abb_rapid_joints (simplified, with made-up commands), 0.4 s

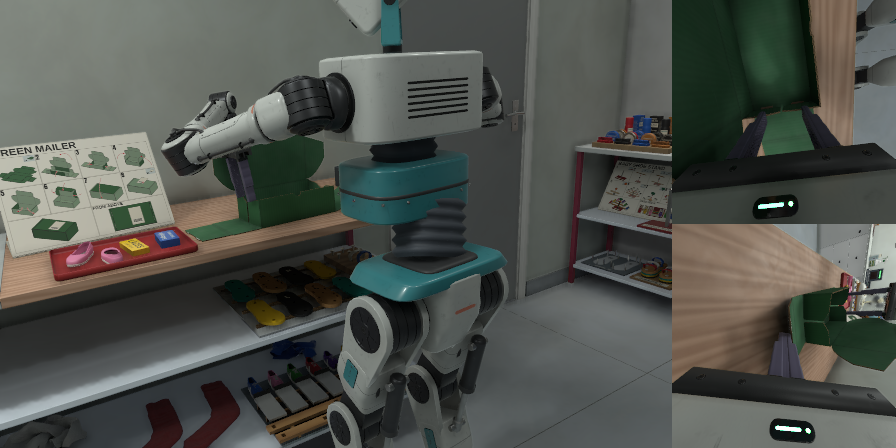R joints 64 58 -77 70 -45 71 -168, 512 -248 896, 4 80 -60, 27 57 78, 0. L joints 68 33 -57 86 76 -102 134, 520 169 938, -1 -15 -99, -100 3 0, 65. Torso joints 373. Base. Camera -815 770 1253, 80 -54 -28, -57 -82 -6
T_ROB_R: MoveAbsJ [63.8,58.0,-76.6,70.2,-44.8,70.7,-167.8], v10, fine, tool0;
T_ROB_R: g_MoveTo 0.0;
T_ROB_L: MoveAbsJ [67.9,32.7,-56.9,85.7,75.6,-102.3,134.2], v10, fine, tool0;
T_ROB_L: g_MoveTo 65.5;
Set_torso [373.4];
Set_base [0.0,0.0,0.0];

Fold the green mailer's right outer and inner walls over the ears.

T_ROB_R: MoveAbsJ [65.5,57.8,-74.9,73.9,-44.6,70.2,-165.9], v150, fine, tool0;
T_ROB_R: g_MoveTo 40.0;
T_ROB_L: MoveAbsJ [66.6,32.6,-57.8,85.8,74.4,-100.9,134.1], v30, fine, tool0;
T_ROB_L: g_MoveTo 65.9;
Set_torso [372.5];
Set_base [0.1,-0.1,0.0];
